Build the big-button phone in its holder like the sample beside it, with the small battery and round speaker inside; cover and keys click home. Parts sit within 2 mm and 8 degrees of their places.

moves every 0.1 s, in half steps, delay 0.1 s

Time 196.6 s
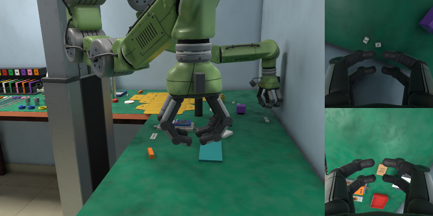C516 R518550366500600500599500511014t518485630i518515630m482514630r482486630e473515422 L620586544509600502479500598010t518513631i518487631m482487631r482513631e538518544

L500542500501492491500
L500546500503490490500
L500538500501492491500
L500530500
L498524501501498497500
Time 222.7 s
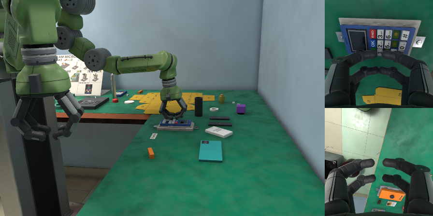C516 R448550377500600500599500510014t518485630i518515630m482514630r482486630e404515434 L515592533514599506402512517008t518513631i518489632m482492630r482508630e432527551

Li500499499r500504501
hold
L498492501
L499484504
L503468520500494500500
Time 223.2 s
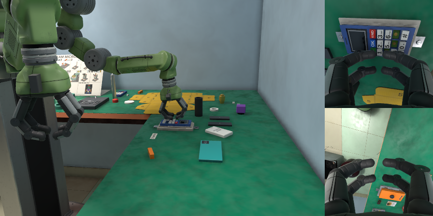C516 R448550377500600500599500510014t518485630i518515630m482514630r482486630e404515434 L515592533514599506402512517011t518514631i518487631m482488630r482513630e432527551

L509456542501488502500
L516454573499480504500t500499499
L524460600499472504500
L527468614501468504500
L527472616502468506500
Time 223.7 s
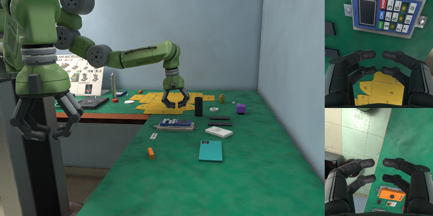C516 R448550377500600500599500510014t518485630i518515630m482514630r482486630e404515434 L518582548511599507401510503010t518513630i518487631m482488631r482513630e435523553

L526476616500468506500
L528480617499466504500
L528484617501466504500
L528486617501466504500
L526488616499466504500
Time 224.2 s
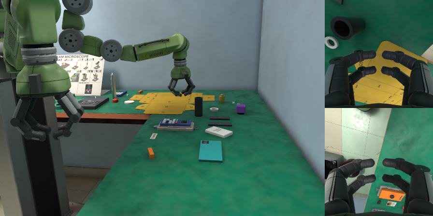C516 R448550377500600500599500510014t518485630i518515630m482514630r482486630e404515434 L525576578503600509404505473010t518513630i518487631m482488631r482513630e447518561

L527490616499468504500e562478552
L525494604499472504500
L522498588501474502500
L516500567501480502500
L508504546500486500500
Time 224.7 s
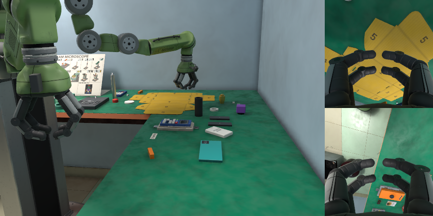C516 R448550377500600500599500510014t518485630i518515630m482514630r482486630e404515434 L532575606496600507415501448010t518513630i518487631m482488631r482513630e462511574

L504504524
hold
hold
hold
hold
